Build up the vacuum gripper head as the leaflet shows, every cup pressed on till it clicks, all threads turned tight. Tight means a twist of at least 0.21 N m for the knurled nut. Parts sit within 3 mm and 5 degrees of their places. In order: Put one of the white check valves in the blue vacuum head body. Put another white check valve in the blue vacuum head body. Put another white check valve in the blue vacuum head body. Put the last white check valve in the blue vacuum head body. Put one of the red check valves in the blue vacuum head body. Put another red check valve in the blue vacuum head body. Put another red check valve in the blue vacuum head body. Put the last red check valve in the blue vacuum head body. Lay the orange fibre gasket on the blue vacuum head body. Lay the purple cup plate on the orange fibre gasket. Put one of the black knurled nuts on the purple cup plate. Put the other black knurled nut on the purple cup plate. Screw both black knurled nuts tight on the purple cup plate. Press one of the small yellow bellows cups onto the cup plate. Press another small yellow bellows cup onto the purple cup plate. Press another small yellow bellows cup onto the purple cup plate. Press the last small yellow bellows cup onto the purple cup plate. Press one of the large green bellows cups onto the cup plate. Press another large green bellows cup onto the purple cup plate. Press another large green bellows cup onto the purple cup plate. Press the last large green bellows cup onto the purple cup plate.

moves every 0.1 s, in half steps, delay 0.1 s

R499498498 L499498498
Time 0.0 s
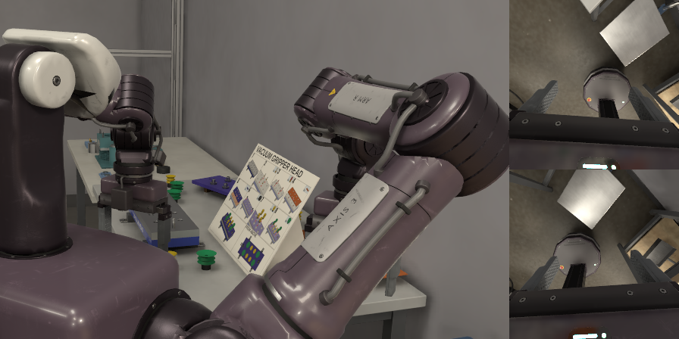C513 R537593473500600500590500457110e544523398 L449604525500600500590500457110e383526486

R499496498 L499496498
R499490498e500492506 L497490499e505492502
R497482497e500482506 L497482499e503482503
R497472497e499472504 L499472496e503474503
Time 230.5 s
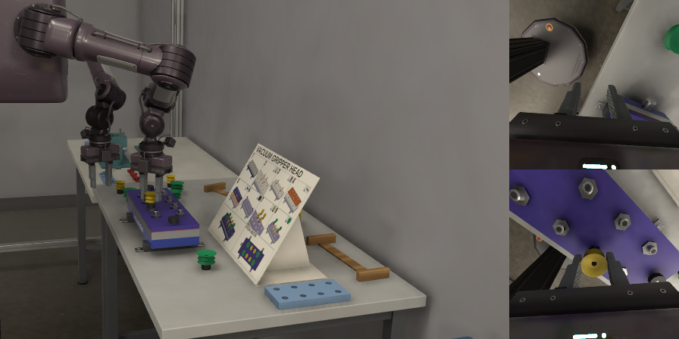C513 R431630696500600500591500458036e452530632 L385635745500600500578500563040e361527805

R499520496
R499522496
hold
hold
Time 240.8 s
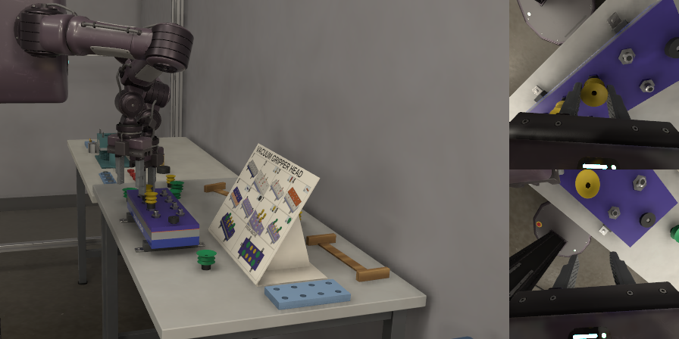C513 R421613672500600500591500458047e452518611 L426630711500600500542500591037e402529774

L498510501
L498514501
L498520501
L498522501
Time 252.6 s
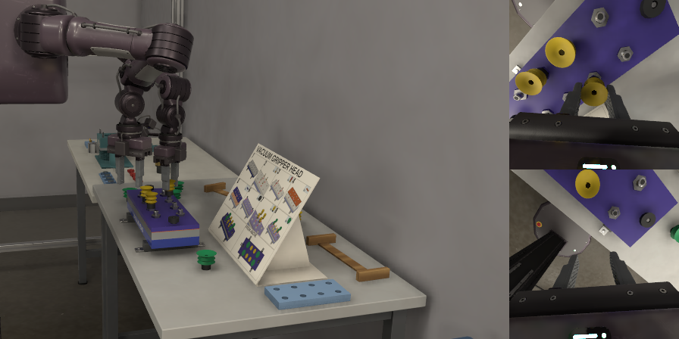C513 R421613672500600500591500458047e452518611 L442627717500600500542500591036e403528772

L496510499
L496510501
L498508501
L498508501
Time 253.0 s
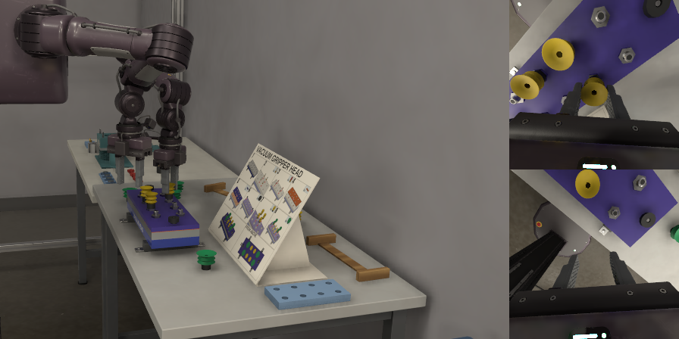C513 R421613672500600500591500458047e452518611 L442629717500600500542500591036e403530772

L498510501
L497510499
L497514499
L497518499
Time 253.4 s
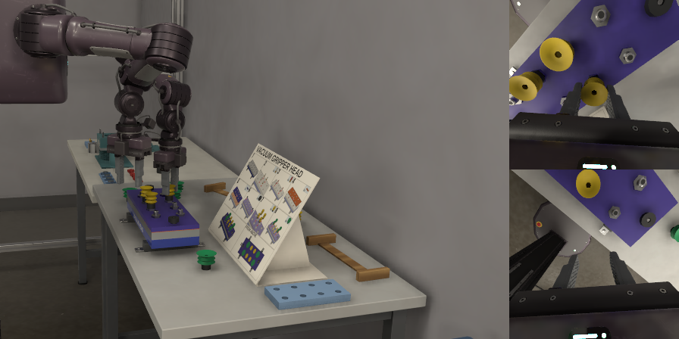C513 R420613672500600500591500458047e452518611 L442630717500600500542500591036e403530771

L496522501
hold
hold
L496508501
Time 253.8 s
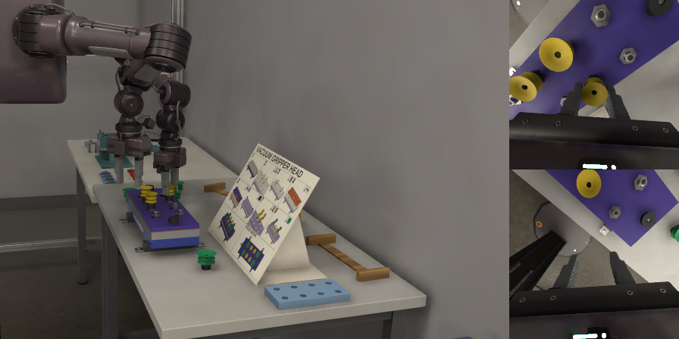C513 R420613672500600500591500458047e452518612 L442631717501600500542500591036e403531771

L496498501501500502511
hold
L497496499
hold
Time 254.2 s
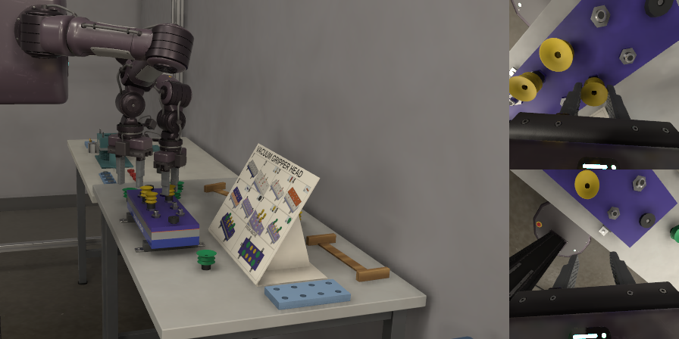C513 R421613672500600500591500458047e452518611 L442631717500600500542500591042e403531772

hold
hold
L496494501
L498468501
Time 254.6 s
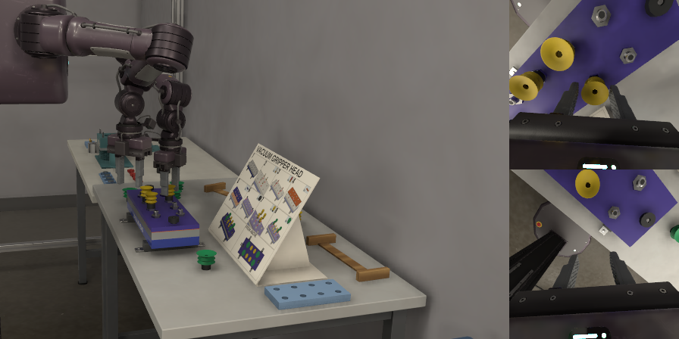C513 R421613672500600500591500458047e452518611 L442630717500600500542500591047e403530771

L499442504
L502442518e497462516
L507456538500502500509
L518480568500504500500
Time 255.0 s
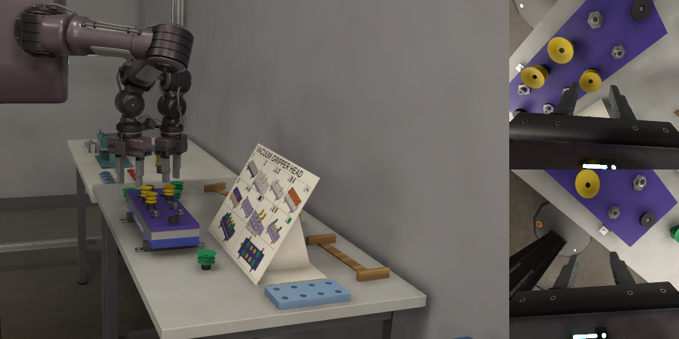C513 R421613672500600500591500458047e452518611 L443619720500600500542500591047e403525774

L524502591500504500500
L526518601500504500500
L526526601
L527532599500504500500
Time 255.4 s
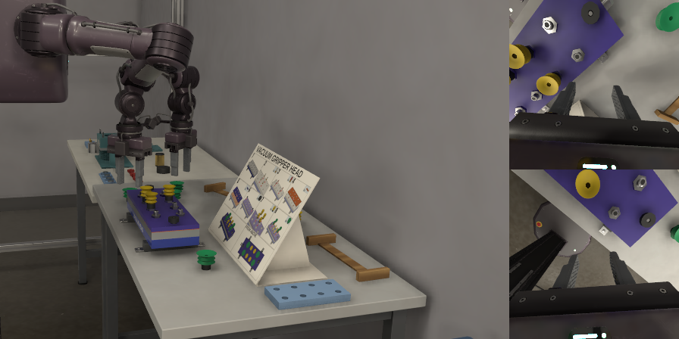C513 R421613672500600500591500458047e452518611 L448621740500600500545500589056e397522782

L526534597
L525536595499504498500
L526536597
L526536597502504499500
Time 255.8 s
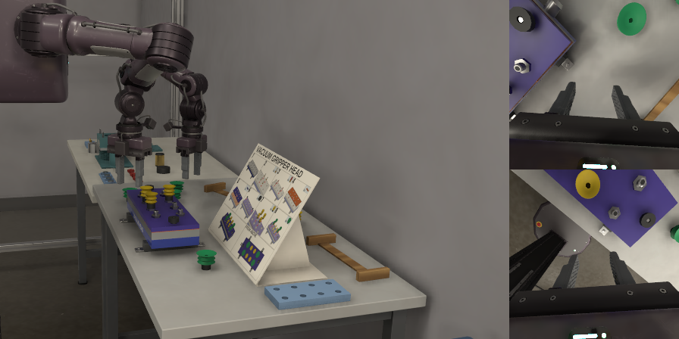C513 R421613672500600500591500458047e452518611 L455629762500600500548500588056e394524786

L525534593502504499500
L523530583
L519524570500502500500
L509512537
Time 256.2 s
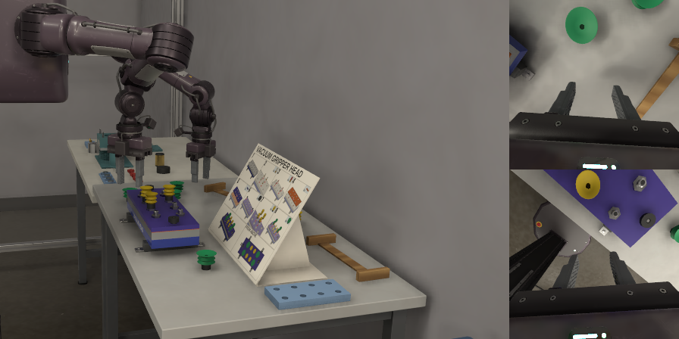C513 R421613672500600500591500458047e452518612 L461637782500600500550500587056e396528783

L501502508
L497498499501500497500
hold
hold
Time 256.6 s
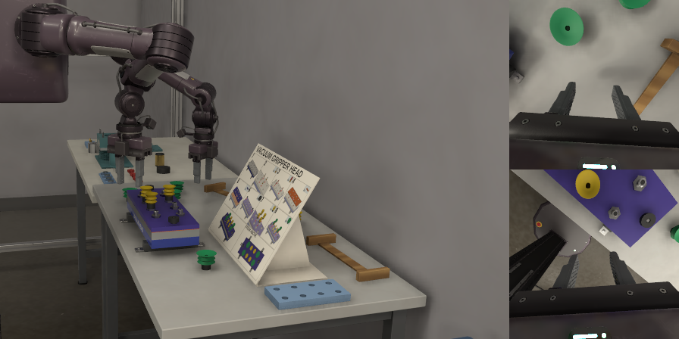C513 R421613672500600500591500458047e452518612 L461638785500600500550500586056e397530780

hold
hold
L497498497
hold
L495498498
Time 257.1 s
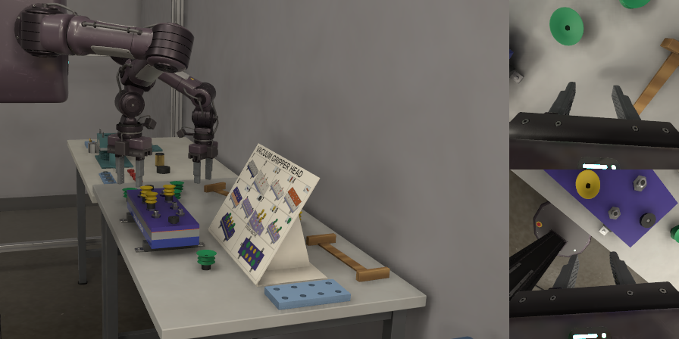C513 R421613672500600500591500458047e452518612 L462638785500600500550500586056e397529781

hold
hold
hold
B504501494
B512502482
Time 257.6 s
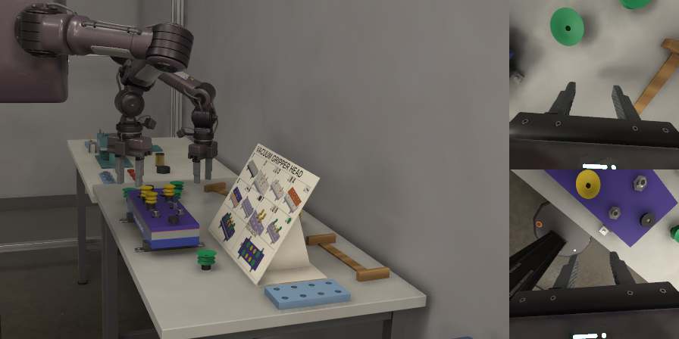C513 R421613672500600500591500458047e452518612 L461638785500600500550500587056e397529781

B521503469
B529504459
B535505451
B540506444
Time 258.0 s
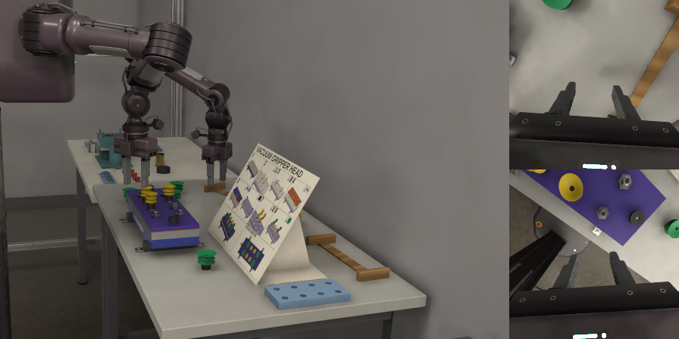C513 R427613669500600500587500451047e454518606 L477638778501600500557500582056e414530779

B542506440
B542506439
B540505441
B537505446
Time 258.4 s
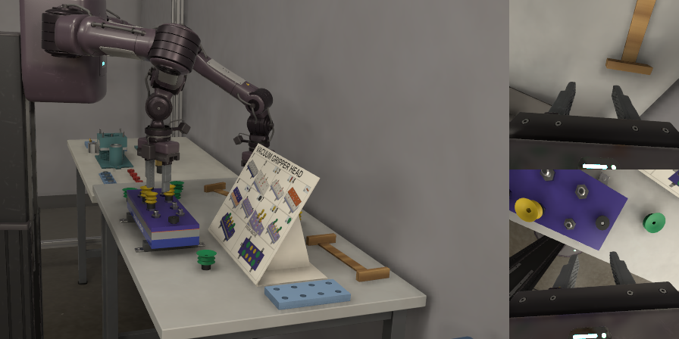C513 R442613663500600500576500436047e456518596 L511638761500600500571500570056e448530773

B532504453
B526504463
B518503474
B509501486
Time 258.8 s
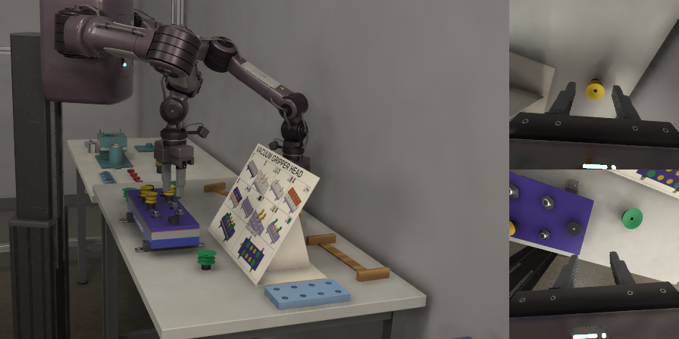C513 R452613654500600500566500425047e456518586 L535638741500600500581500559056e474529764

hold
hold
hold
hold
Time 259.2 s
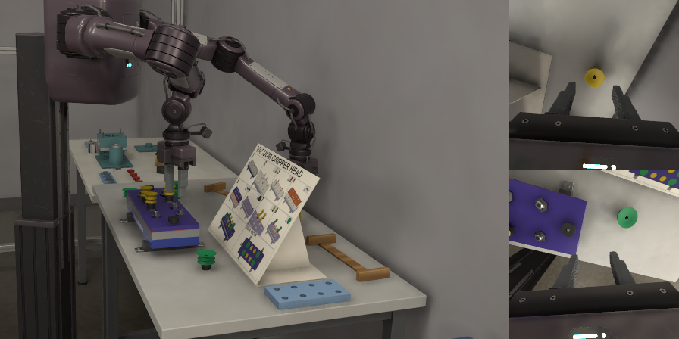C513 R453613653500600500564500424047e456518585 L538638738500600500582500557056e478529762

hold
hold
hold
hold
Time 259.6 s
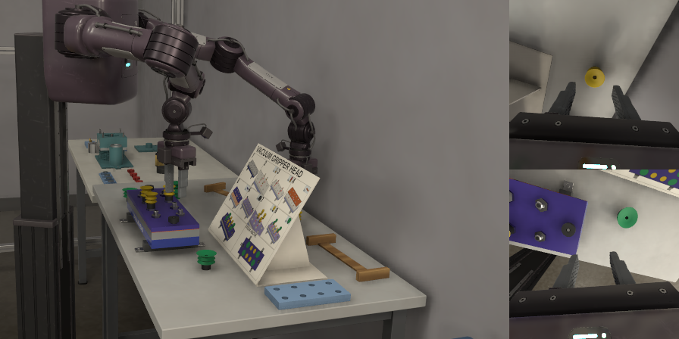C513 R454613653500600500564500424047e456518585 L539638738500600500582500557056e478530761

hold
L494522502
L497546503
L496550501
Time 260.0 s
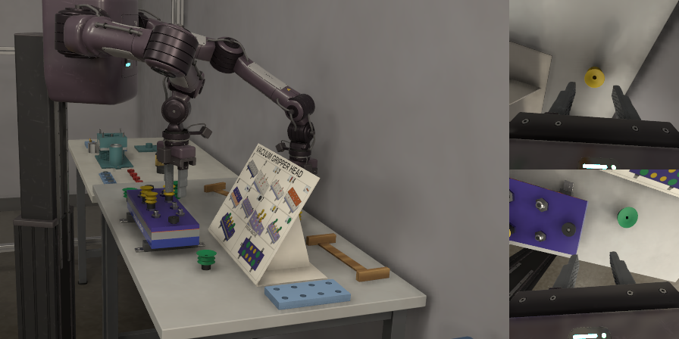C513 R453613653500600500564500424047e456518585 L538640738500600500582500557056e478531760

L497538499500498500500
L496534499
L496528499
L494516500
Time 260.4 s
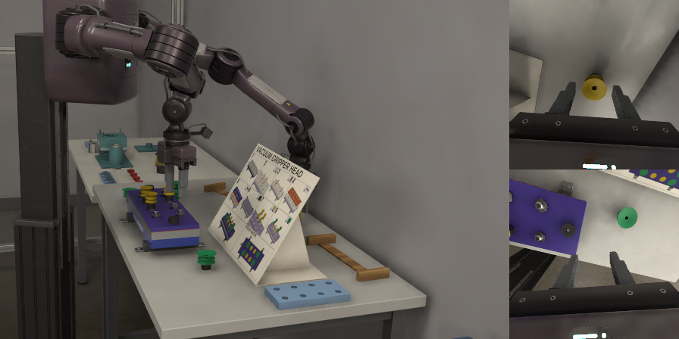C513 R454613653500600500564500423047e456518585 L539650738500600500582500558056e477538753

hold
L494498502
L494496502500500500469
hold
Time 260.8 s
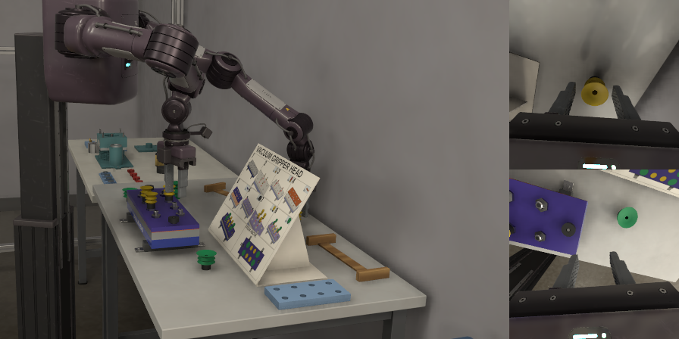C513 R453613653500600500564500424047e456518585 L538653738500600500582500558056e477541751

hold
hold
hold
hold
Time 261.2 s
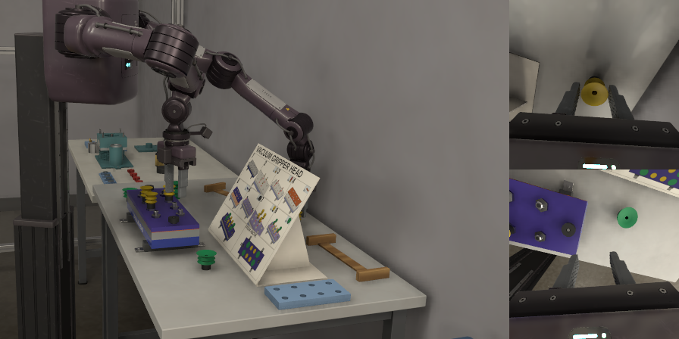C513 R453613653500600500564500424047e456518585 L538653738500600500582500557038e477541751

hold
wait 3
L492496503
hold
hold
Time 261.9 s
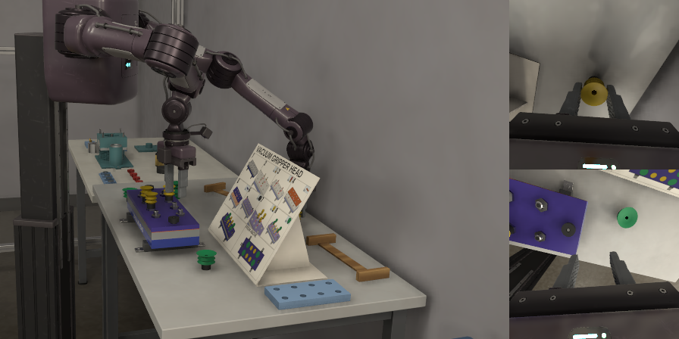C513 R453613653500600500564500424047e456518585 L538653738500600500582500558037e477540751

hold
L494474500
L494448500
L497428510500496500500
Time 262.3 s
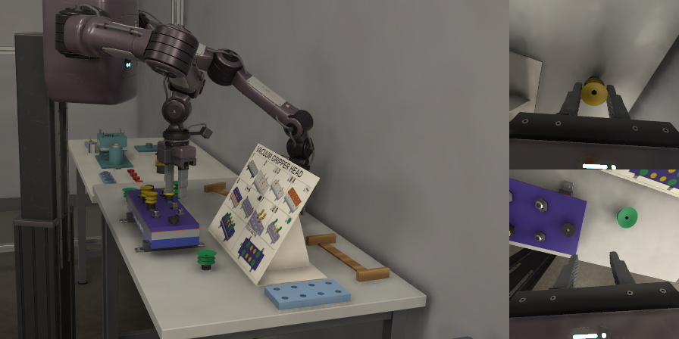C513 R453613653500600500564500424047e456518585 L538649738500600500582500558037e477538754

L497422516500492500500
L499428520500490500500
L499440520500490500500
L498464513
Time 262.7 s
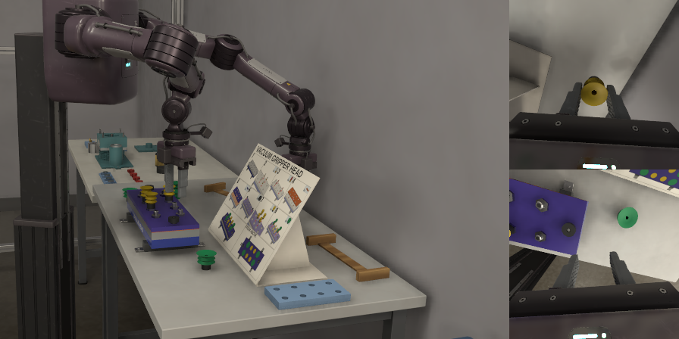C513 R453613653500600500564500424047e456518585 L539633742501600500578500562037e478528765

hold
hold
hold
hold
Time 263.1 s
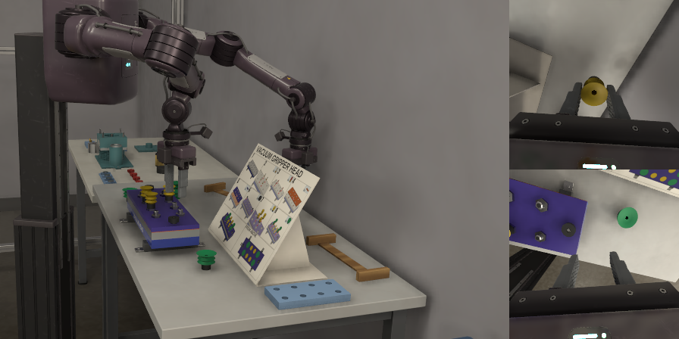C513 R453613653500600500564500423047e456518585 L539631743500600500577500563037e477525768

hold
hold
L498498501
hold
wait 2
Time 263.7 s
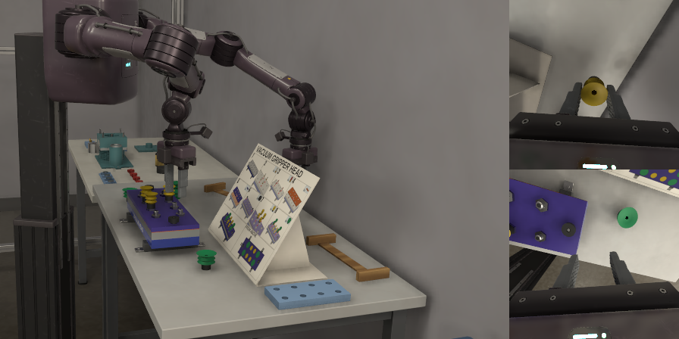C513 R453613653500600500564500424047e456518585 L539631743500600500577500563037e477525767

B497500502
L497498499 B486501509
B472501519
B459501527
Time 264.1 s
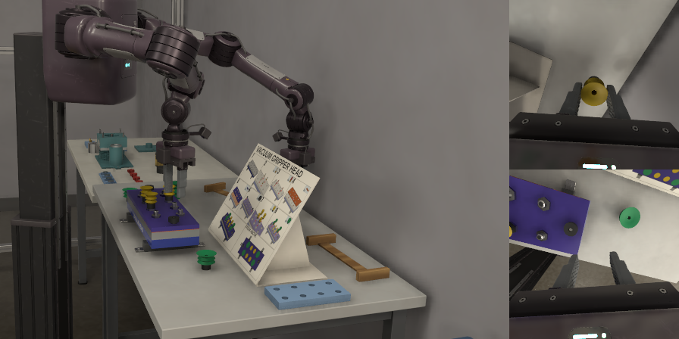C513 R452613654500600500566501425047e455518586 L535632746500600500576500565037e474525769

B449502533
B443502537
B442502539
B445501537
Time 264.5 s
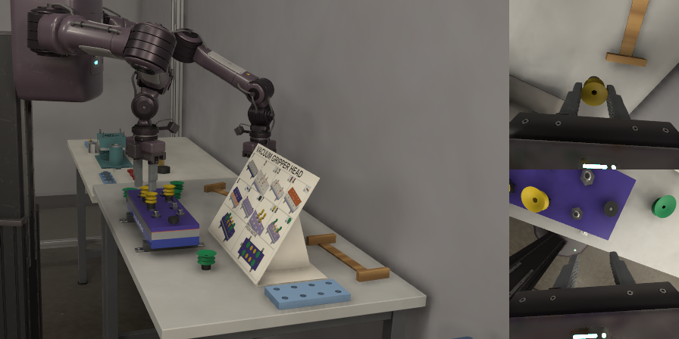C513 R429612665500600500574500432047e443518596 L503630764501600500569499573037e444525780

B452501532
L504502494 B462501526
B475501518
B488501508
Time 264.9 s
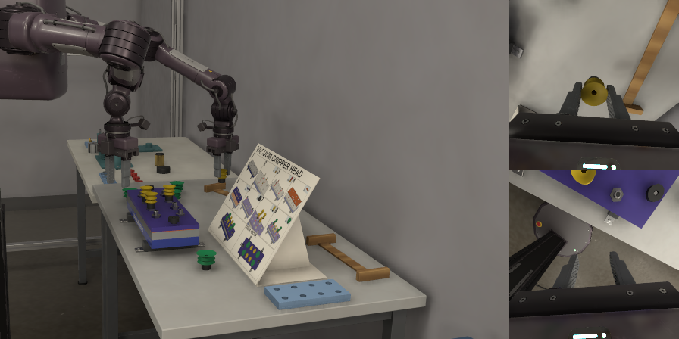C513 R412613671500600500579500439047e431518604 L476630777501600500562499579037e414526786

hold
hold
hold
hold
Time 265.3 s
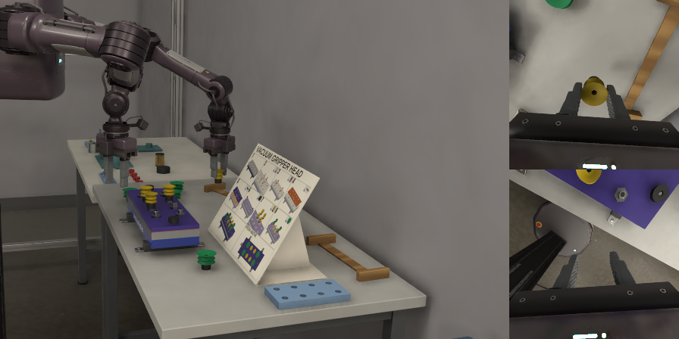C513 R412613671500600500580500440047e429518605 L476631778500600500561500579037e410526787

hold
L491494499500500500500
hold
hold
